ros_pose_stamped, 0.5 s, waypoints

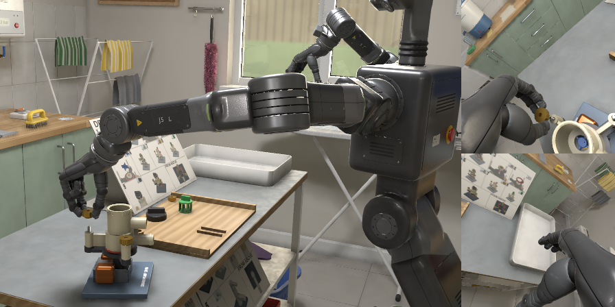R 392 -189 370, 0 0 -100, 100 0 0, 96, tips 15 -12 123, 21 106 124, 4 106 125, -13 107 122, -28 104 102. L 402 636 162, 0 0 -100, -98 -21 0, 18, tips 15 -29 124, 24 -62 125, 6 -62 125, -10 -43 56, -22 -41 51. Base. Camera -451 1282 539, 59 -77 -23, -79 -61 4
right_pose: {position: {x: 0.3920, y: -0.1894, z: 0.3698}, orientation: {x: -0.707, y: -0.707, z: 0.001, w: 0.000}}
right_gripper: {position: 0.0960}
right_thumb: {thumb_x: 0.0149, thumb_y: -0.0120, thumb_z: 0.1231}
right_index: {index_x: 0.0211, index_y: 0.1056, index_z: 0.1242}
right_middle: {middle_x: 0.0039, middle_y: 0.1063, middle_z: 0.1253}
right_ring: {ring_x: -0.0125, ring_y: 0.1067, ring_z: 0.1216}
right_little: {little_x: -0.0281, little_y: 0.1044, little_z: 0.1022}
left_pose: {position: {x: 0.4020, y: 0.6361, z: 0.1622}, orientation: {x: -0.779, y: 0.627, z: -0.001, w: 0.001}}
left_gripper: {position: 0.0182}
left_thumb: {thumb_x: 0.0154, thumb_y: -0.0289, thumb_z: 0.1242}
left_index: {index_x: 0.0238, index_y: -0.0624, index_z: 0.1253}
left_middle: {middle_x: 0.0062, middle_y: -0.0618, middle_z: 0.1252}
left_ring: {ring_x: -0.0101, ring_y: -0.0431, ring_z: 0.0559}
left_little: {little_x: -0.0221, little_y: -0.0415, little_z: 0.0508}
base: {forward: 0.0000, left: 0.0000, turn_left: 0.000}

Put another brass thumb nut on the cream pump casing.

right_pose: {position: {x: 0.3919, y: -0.1897, z: 0.3699}, orientation: {x: -0.707, y: -0.707, z: 0.001, w: 0.001}}
left_pose: {position: {x: 0.4020, y: 0.6361, z: 0.1482}, orientation: {x: -0.779, y: 0.627, z: 0.000, w: 0.002}}
left_gripper: {position: 0.0037}
left_thumb: {thumb_x: 0.0165, thumb_y: -0.0371, thumb_z: 0.1222}
left_index: {index_x: 0.0228, index_y: -0.0563, index_z: 0.1234}
left_middle: {middle_x: 0.0062, middle_y: -0.0596, middle_z: 0.1242}
left_ring: {ring_x: -0.0102, ring_y: -0.0430, ring_z: 0.0560}
left_little: {little_x: -0.0218, little_y: -0.0415, little_z: 0.0507}
base: {forward: 0.0001, left: -0.0001, turn_left: 0.000}
